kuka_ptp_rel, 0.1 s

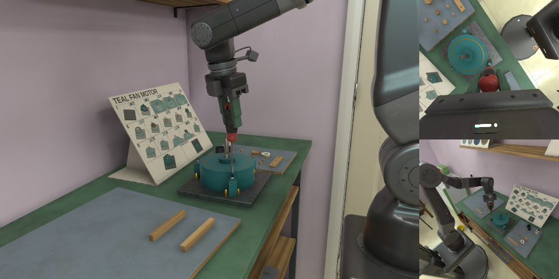R joints -1 19 92 -9 76 127, 450 -92 221, -11 -15 -98, -83 55 1, 33. Torso joints 454. Base. Camera 187 648 403, 39 -88 -28, -92 -40 -3

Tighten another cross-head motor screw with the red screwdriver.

PTP_REL {A1 1.04, A2 0.71, A3 -1.29, A4 1.96, A5 1.72, A6 11.07}
GRIP(23.0)
